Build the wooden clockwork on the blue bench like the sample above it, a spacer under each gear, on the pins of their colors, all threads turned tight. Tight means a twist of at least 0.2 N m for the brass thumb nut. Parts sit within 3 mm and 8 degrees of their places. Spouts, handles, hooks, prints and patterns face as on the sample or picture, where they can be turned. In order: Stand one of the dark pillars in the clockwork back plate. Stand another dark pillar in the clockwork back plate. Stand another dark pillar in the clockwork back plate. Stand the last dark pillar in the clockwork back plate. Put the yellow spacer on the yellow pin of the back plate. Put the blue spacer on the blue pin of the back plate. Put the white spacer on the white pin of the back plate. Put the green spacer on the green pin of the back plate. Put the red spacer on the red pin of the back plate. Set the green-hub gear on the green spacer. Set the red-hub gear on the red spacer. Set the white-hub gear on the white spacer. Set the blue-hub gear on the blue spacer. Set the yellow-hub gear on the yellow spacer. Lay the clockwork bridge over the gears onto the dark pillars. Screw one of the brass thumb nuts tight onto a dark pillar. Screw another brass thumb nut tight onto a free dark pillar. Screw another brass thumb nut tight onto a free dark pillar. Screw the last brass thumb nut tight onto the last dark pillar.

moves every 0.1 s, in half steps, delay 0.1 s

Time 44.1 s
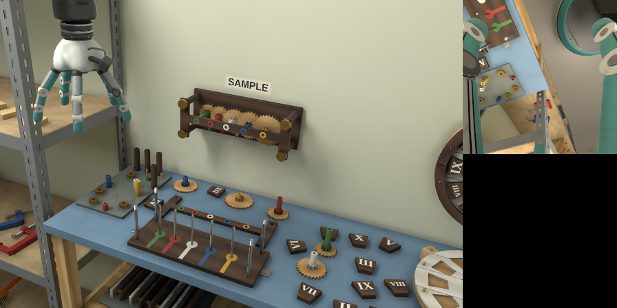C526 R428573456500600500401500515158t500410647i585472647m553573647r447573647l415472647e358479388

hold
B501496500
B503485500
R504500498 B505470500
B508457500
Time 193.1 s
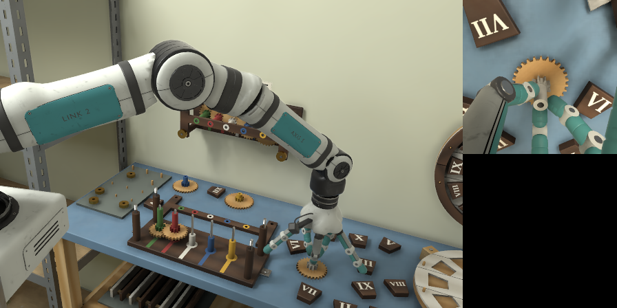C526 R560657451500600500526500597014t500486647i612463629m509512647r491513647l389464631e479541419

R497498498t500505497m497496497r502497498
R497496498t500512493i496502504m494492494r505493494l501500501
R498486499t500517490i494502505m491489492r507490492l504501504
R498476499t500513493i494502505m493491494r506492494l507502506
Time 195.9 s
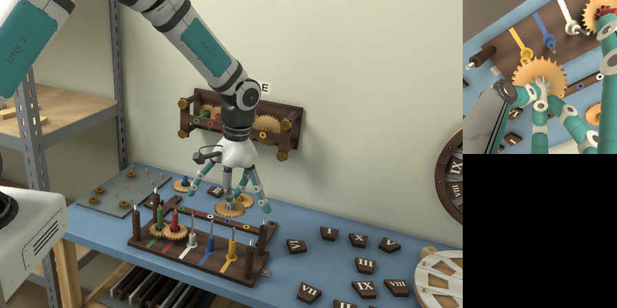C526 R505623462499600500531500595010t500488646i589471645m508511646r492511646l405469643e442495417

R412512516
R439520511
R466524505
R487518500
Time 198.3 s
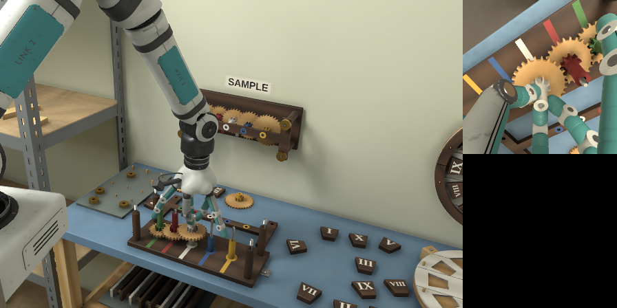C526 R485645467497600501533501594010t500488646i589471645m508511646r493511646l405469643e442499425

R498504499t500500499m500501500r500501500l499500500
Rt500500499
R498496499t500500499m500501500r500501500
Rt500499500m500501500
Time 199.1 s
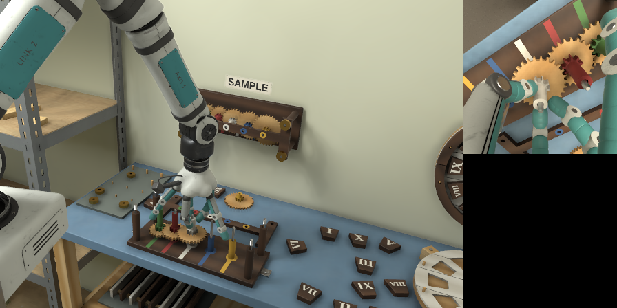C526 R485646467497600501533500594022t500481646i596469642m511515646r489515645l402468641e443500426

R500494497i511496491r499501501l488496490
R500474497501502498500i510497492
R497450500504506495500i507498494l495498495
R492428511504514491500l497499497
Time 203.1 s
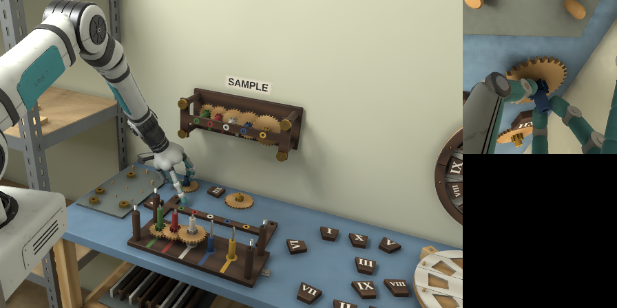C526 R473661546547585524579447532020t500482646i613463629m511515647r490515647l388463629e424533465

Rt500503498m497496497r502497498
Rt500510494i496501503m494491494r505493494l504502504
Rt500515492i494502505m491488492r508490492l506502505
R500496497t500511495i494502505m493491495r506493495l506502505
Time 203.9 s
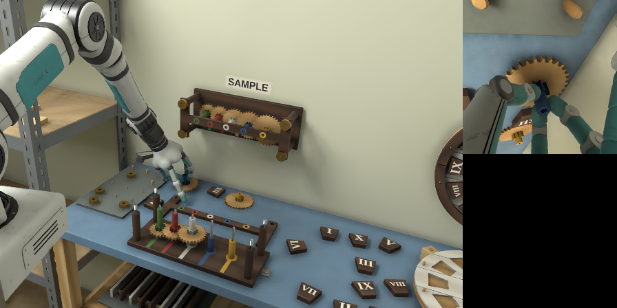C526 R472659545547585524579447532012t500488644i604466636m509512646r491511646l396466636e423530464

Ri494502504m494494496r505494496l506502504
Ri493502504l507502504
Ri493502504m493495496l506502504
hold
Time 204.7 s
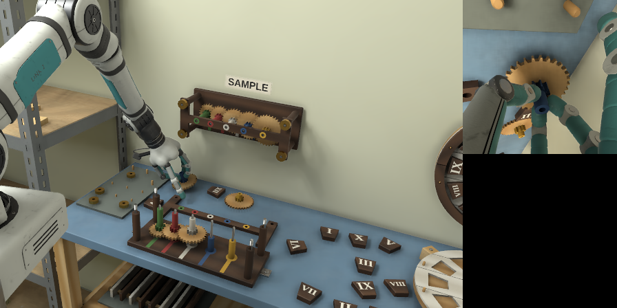C526 R470655543547585524579447532011t500488644i590471645m509511645r491511645l408470644e422526462

R477448425499498502500l502501501
R482446414498498503500t500507496r506494496l503501501
R492448408498500503500t500509495m492493495r507493495
R498452406496500505500t500510494m491492494r508491494
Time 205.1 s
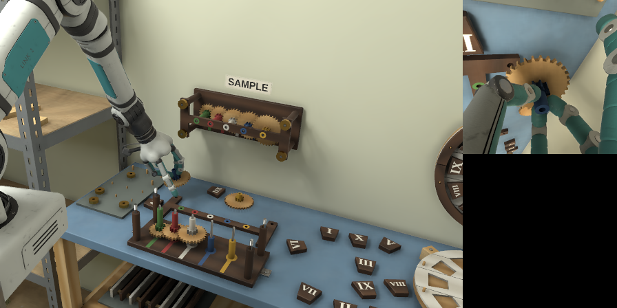C526 R466645528546585524579448533011t500488644i589471645m509511645r491511645l409470644e420511453

R504454405496498505500t500511493m491491493r508491493
R515458404495498506500
R522460404495498506500
R530462407495496506500
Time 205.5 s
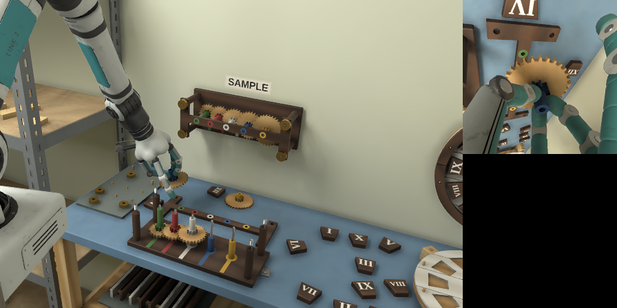C526 R467635507543587523580452535010t500488643i589471645m509510645r491511645l411471645e419497437

R537466408494496508500
R539468412494496511500
R540470417496496509500t500510494m491492494
R542472424494496508500m490492493
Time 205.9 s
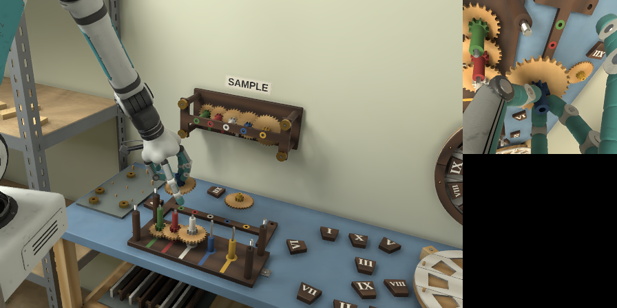C526 R474627487537591521582458539010t500488643i589471645m509510645r491511645l411471645e421489422

R543474427494496508500t500509494i500500501m491493494r507492494
R545478431494496508500t500510494
R546482432494494508500t500506497m493495496r506494496l501500500
R548488433496494509500t500507496m492494495r506494495
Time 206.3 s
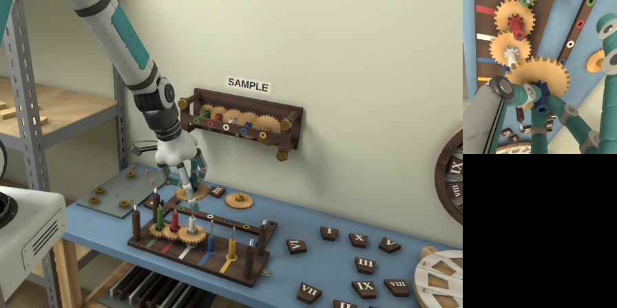C526 R484622471530593519583465543010t500488643i590471645m509511645r491511645l411471645e422485411

R551514449494494511500t500509494m492493494r507492494
R550544470494494511500t500509495m492494495r507493495
R536552492494494508500t500506496i500500499m493496496r506495496
R520542507
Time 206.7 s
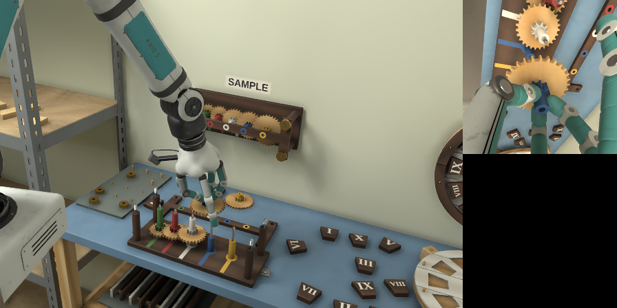C526 R494626460522596516584473548010t500488644i589471646m509511645r491511645l412471645e430487410

R506522509499500502500l499500500
R499506502500500500500
R497498498m494495496
hold
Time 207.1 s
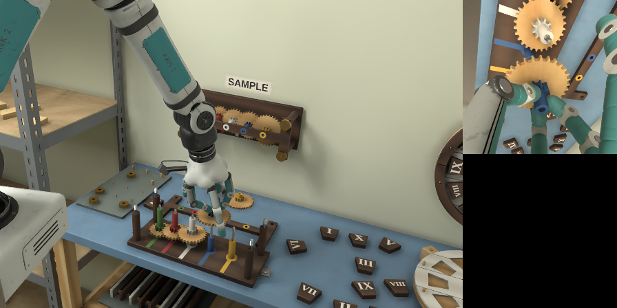C526 R497632461519597515583476550011t500488643i589471645m509511645r491511645l411471645e435491414

hold
hold
R498498499
R497498500
hold
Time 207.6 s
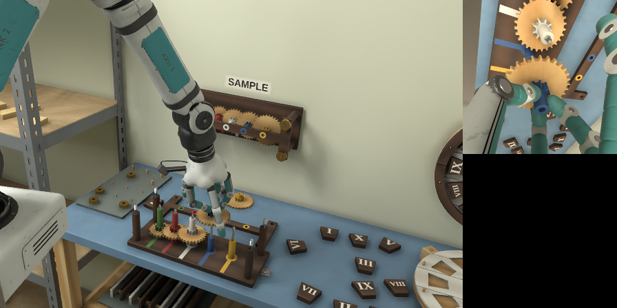C526 R497632461520597515583475550011t500488643i589471645m509511645r491511645l411471645e435490414

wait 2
R498500496
R496504495
R496508495
R498508496
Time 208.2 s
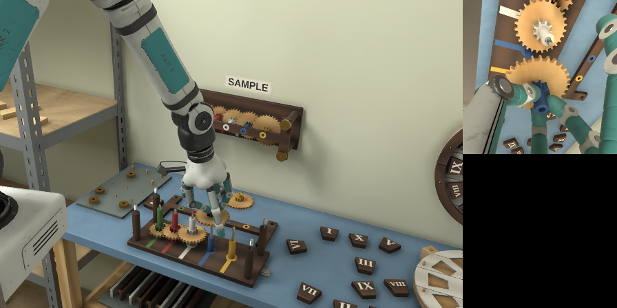C526 R496632461520597515583475550011t500488643i589471645m509511645r491511645l411471645e435491414

R498508499
R500510500
R500510500
R500506497
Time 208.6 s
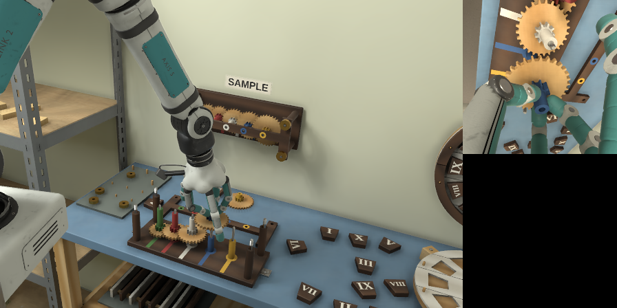C526 R496635461520597515583475550011t500488643i589471645m509511645r491511645l411471645e437492415

hold
hold
R498502499
R498524499500500503500
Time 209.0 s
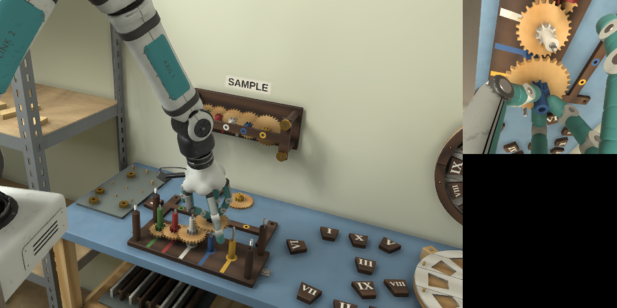C526 R496636461520597515583475550011t500488643i589471645m509511645r491511645l411471645e437492415

R500546500499500504500
R501548498
R498538499t500505497m495496497r504495496
R498520499t500502499m498499499r502498499
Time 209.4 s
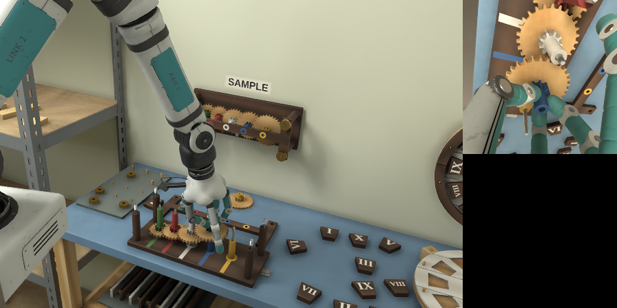C526 R496644461518597514584477550011t500488643i589471645m509511645r491511645l411471645e442496419

R498506499t500499500m500501500r500501500
R500498497m500501500r500501500
R500496497t500499500m500501500r500501500
R498496499m500501500r500501500
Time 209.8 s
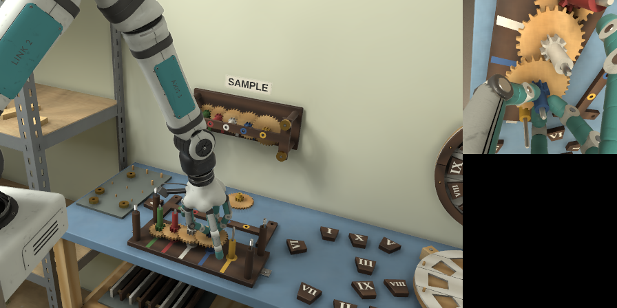C526 R496647461518597515584477550014t500486644i589471645m510512646r490512646l411471645e444498420

Rt500497500i502499499m502503500r498503500l498500499
Rt500496500
Rt500496501i509497496m503504500r498504500l491497496
R500494497t500498502i512496493m501502501r499502501l488496493
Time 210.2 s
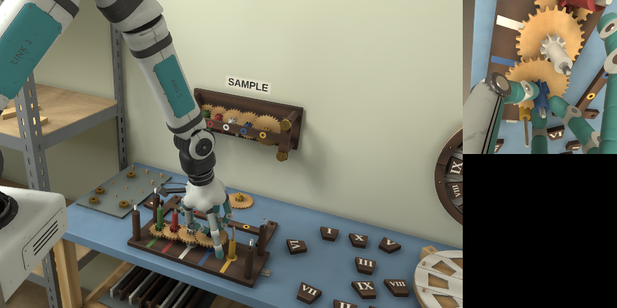C526 R496646461518597515584477550019t500484644i590471644m511514646r489514646l410471644e444498420

R500476497t500498502i513496492l487496492
R498454499i513496491m500501501r500501501l488496491
R501432508500496500500t500498501i510497492l490496492
R506422525501490498500i507498494l493497494
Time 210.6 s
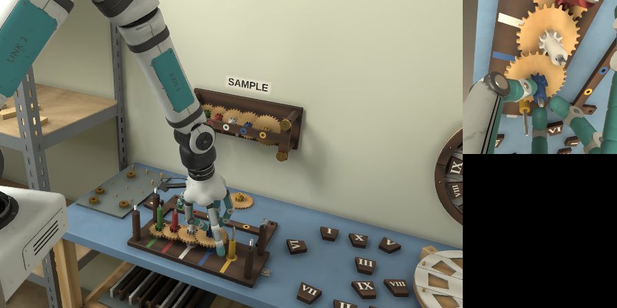C526 R497641461518597515584477550024t500481646i605466636m512516647r488516647l395466636e441495418

R516448552502482497500
R524488574504474495500l498500498
R529520585504470495500i504499496l499500499
R529538585504470495500
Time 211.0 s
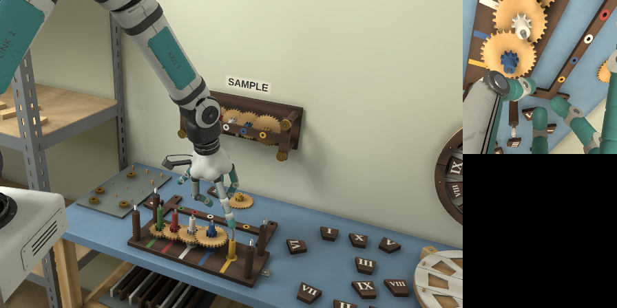C526 R500631472518597518576474560025t500479647i610464632m512517647r488517647l388463630e438493418

R528544582505470494500
R526542582506470492500
R526542582506472492500
R527542581504472491500
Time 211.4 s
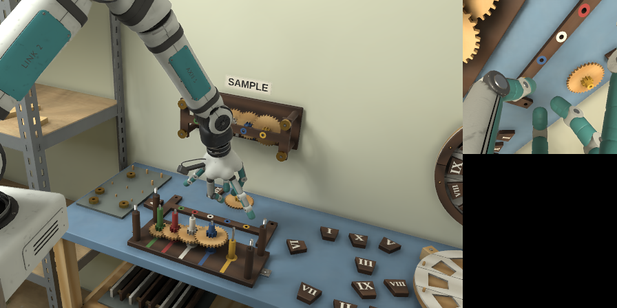C526 R506640491517595525559470575025t500479647i610465632m512517647r488517647l388463629e446504429

R527540581504472491500
R526540582507472490500
R524538578507472490500
R522534570504474491500
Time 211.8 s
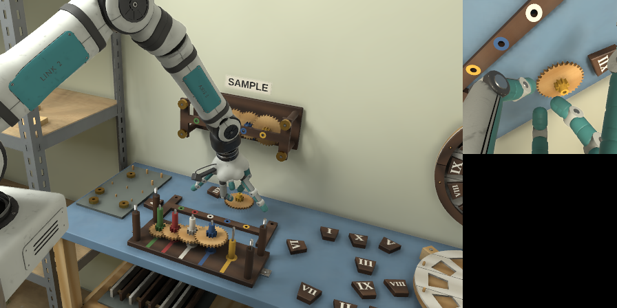C526 R512650510517593532539464585025t500479647i610465632m512517647r488517647l388463629e452518439

R519524554503480492500
R512516537504488495500
R505506516502494497500
R500500503
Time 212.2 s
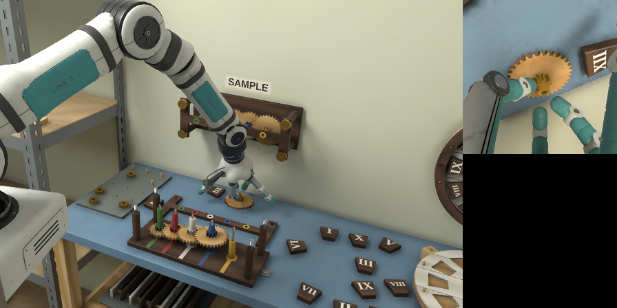C526 R516656523516592536524461589025t500479647i610465632m512517647r488517647l388463629e455529445

R498498499501500498500
hold
hold
R502508504
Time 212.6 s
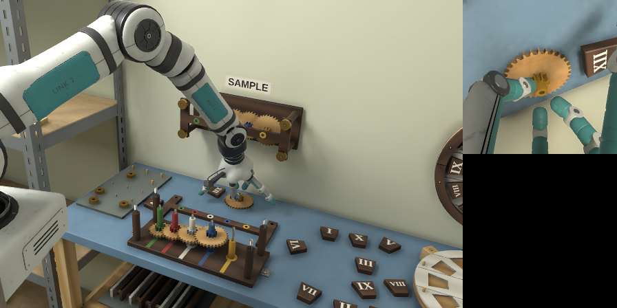C526 R516656524517592537523460589025t500479647i610465632m512517647r488517647l388463629e455530446

R503518510
R503522510
R502516507t500502500i503499497m499498500r501498500
R500510503t500505500m497496500r503496500
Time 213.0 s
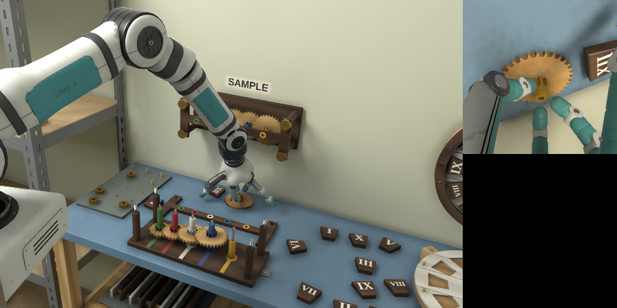C526 R517660526517592537523460589025t500479647i610465632m512517647r488517647l388463629e456533447

R500502500503500500500t500505500m497495500r503495500
Rt500505500m496495500r503495500
hold
R498498499t500506496i502499498m496495496r504495496l501501501
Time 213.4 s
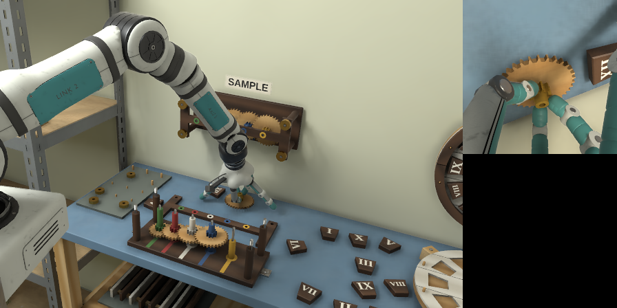C526 R517661526517591538523459589017t500484647i610465632m510513648r490513648l388463629e456535448

Rt500512492i499500501m492490492r507490492l505502505
Rt500517489i496501504m490487490r510487490l506502505
R498496499t500516491i494502505l506502505
R496488495t500515491i493502505l506502505
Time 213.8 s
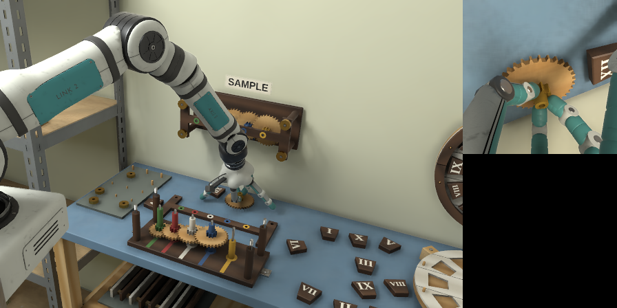C526 R517661526517591538523459589013t500486646i608465633m509512647r491512646l391465633e456535448

R494480491i494502505l506502505
R496476489t500514491i494502504l506502504
R494480491t500509495i494502504m490488491r510490492l505501503
R496488495
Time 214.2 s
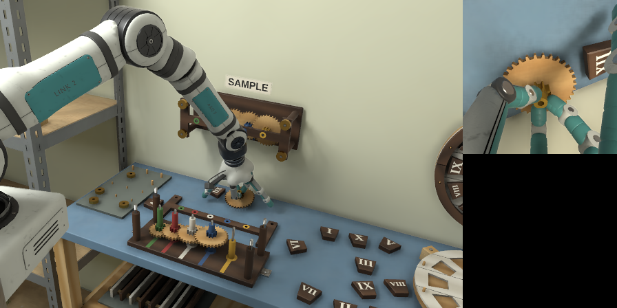C526 R517658525517591538523459589009t500489644i601467639m509511646r491510645l398467639e456532446

Rt500511493i496501502m490489491r510492492l505502503
Rl506502503
Ri497501501r510492493l506502503
R498494496t500511493i497501502l505501502
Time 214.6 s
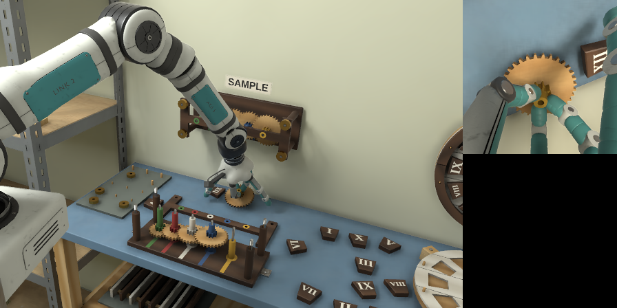C526 R516657525517591538523459589009t500489644i595469643m509510646r492510645l404469642e455530446

R496474489i496501502l505501502
R493452477499500502500
R487432458496502502500
R486424439495502504500i499501500m489490491r511492493
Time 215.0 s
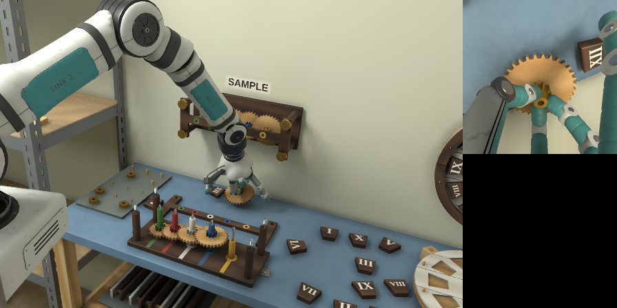C526 R516652522516591537523460589010t500489644i591470645m509511646r492510645l410471645e454525444

R486432422492502504500
R489446409490504507500
R492460401487506510500
R493470397486506509500
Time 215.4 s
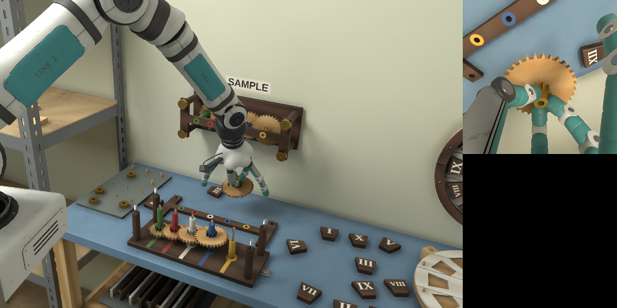C526 R513638506514594532526465590010t500489644i590471645m508511646r492510646l411471645e450510434

R492476394484506508500t500510494i499500500m488489490r512492492
R492476394483506510500
R494476395484508511500
R494476395486508509500
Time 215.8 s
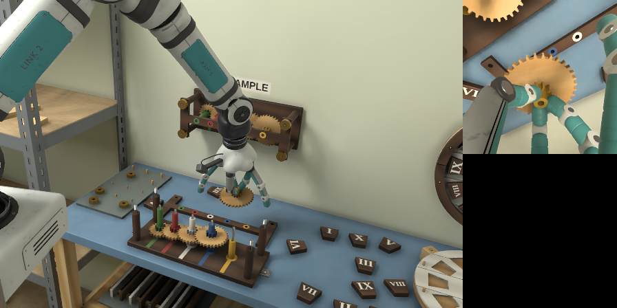C526 R512632483509597521532477592010t500489644i589471645m508511646r492511645l411471645e447502423

R493482397484506508500
R492494404484506508500
R495510431488504506500
R497522460
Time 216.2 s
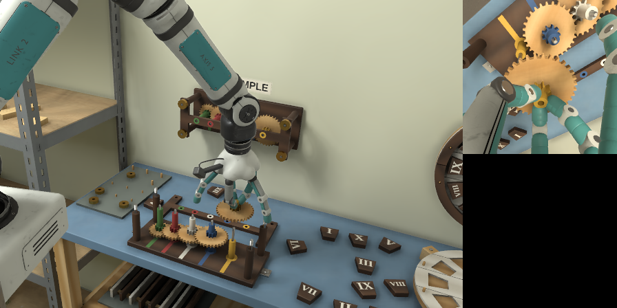C526 R510629460503599510538489592010t500489644i589471645m508511646r492511645l411471645e445496415

R499518484
hold
R498498499497500500500
Rt500509495r513493492
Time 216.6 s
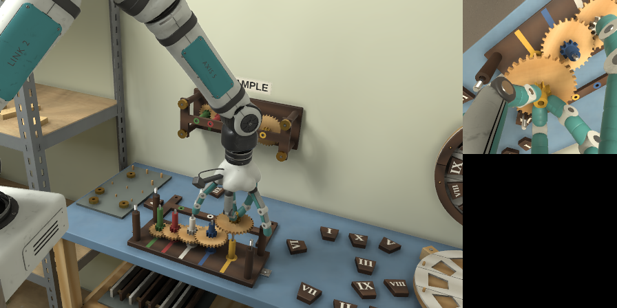C526 R510632455502600508539492592010t500489644i589471645m508511646r492511645l411471645e447497414

hold
hold
R498502499
R498508499
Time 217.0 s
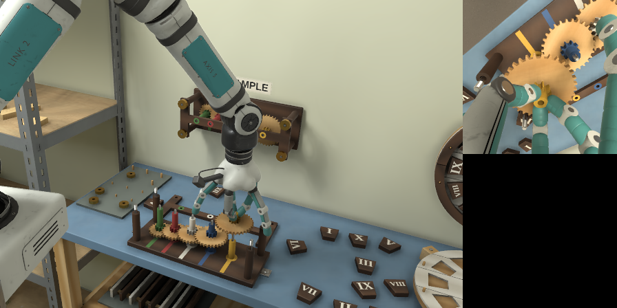C526 R510632455502600506539493592010t500488645i589471645m508511646r493511645l411471645e447497414

R498510499
R498510499
R498508499t500510494m487490490
R498508499
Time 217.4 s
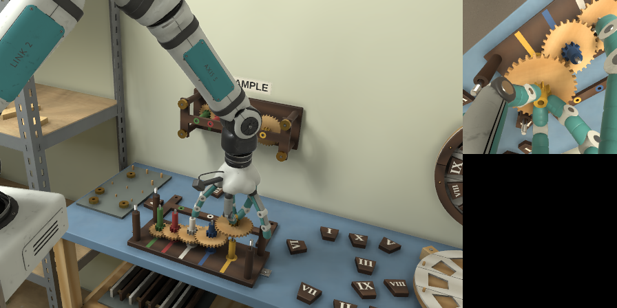C526 R510635455502600506539493592010t500488645i589471645m508511646r493511645l411471645e448498415

R498508499
hold
R498500499
hold
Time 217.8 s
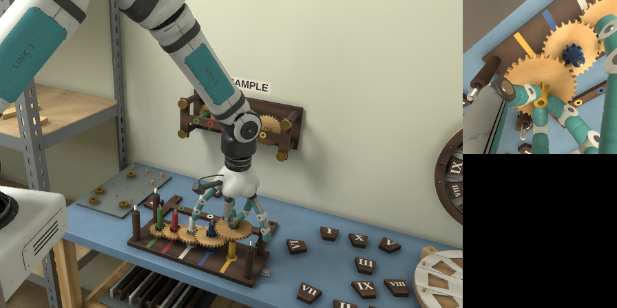C526 R510636455502600506539493592010t500488645i589471645m508511646r493511645l411471645e449499416

hold
R498518499
R498536499
R498536499
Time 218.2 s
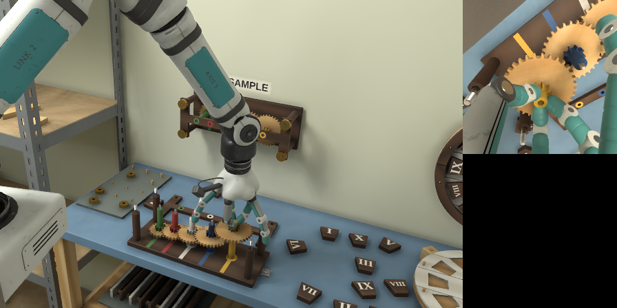C526 R510640455502600506539493592010t500488645i589471645m508511646r493511645l411471645e450500416

R498526499t500507496m490492493r508494495
R498514499t500502499m496497498r503498499
Rt500499500m500501500r500501500
hold
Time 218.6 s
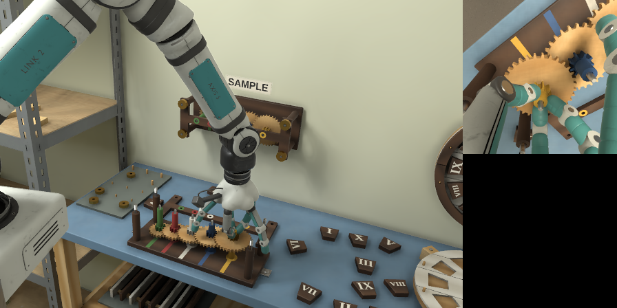C526 R510645455502600506539493592011t500487645i589471645m509511646r492511646l411471645e453503418

Rm500501499r500501499
R498498499t500499499m500501499
Rt500497500i503499499m502503500r498503500l497499499
Rt500495500m503504500r498504500
Ri505498498m502503500l495499498
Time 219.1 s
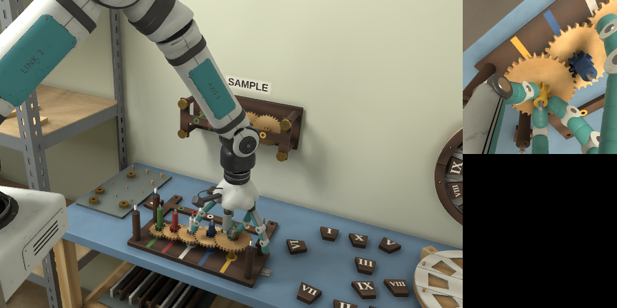C526 R510645455502600506539493592017t500485645i590471644m510514646r491513645l409470644e453503418

R498492499t500497501i512496493m501502501r498502501l488496493
R498474499t500494501i515495491m503504501r496504501l487496492
R494454505t500493501i514495490m504505501r495505501l487496491
R486450532t500494501i510497492l490497492
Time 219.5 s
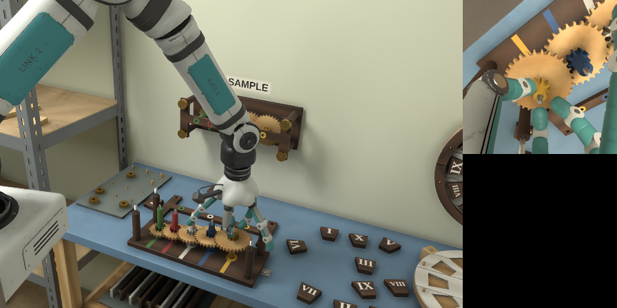C526 R510641456502600506539493592027t500478646i604466637m513518646r488517646l397466637e452502417

R477460560497500500500i504499496m502503500l493498494
R470486583494500501500l495499496
R467512593496500502500i504499497l497499497
R466520595496500502500r500501500
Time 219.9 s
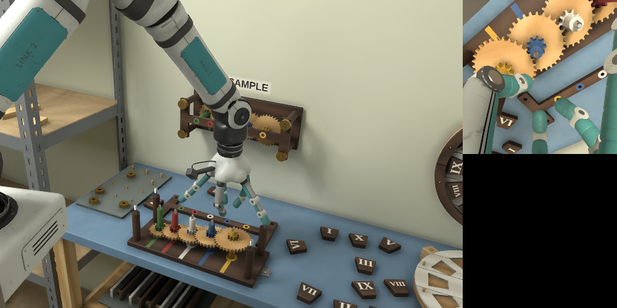C526 R505635470502600504539496592036t500474647i607465634m516521647r485521647l388464630e447500422

R467518593496500502500
R475534586497500500500i504499496
R485554576499500502500i504499496
R495572559
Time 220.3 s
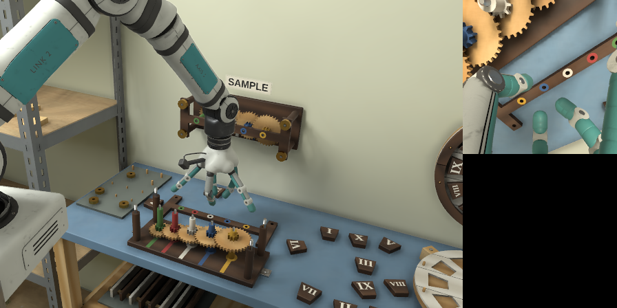C526 R499643490501600500539499592037t500474647i609465633m516521647r485521647l387463629e447509434

R506578542500500500500
R509564524
R505542514
R502520504
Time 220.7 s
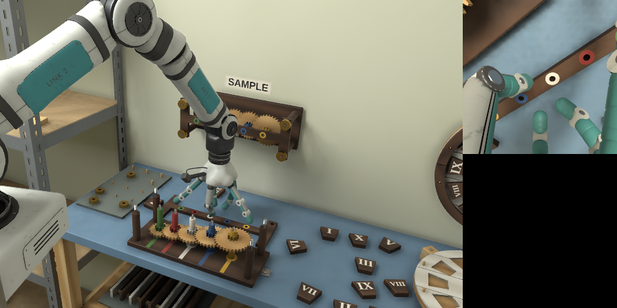C526 R500658499500600499539500592037t500474647i609465632m516521647r485521647l387463629e451523444

R500504500
hold
hold
R498512499
R500524497
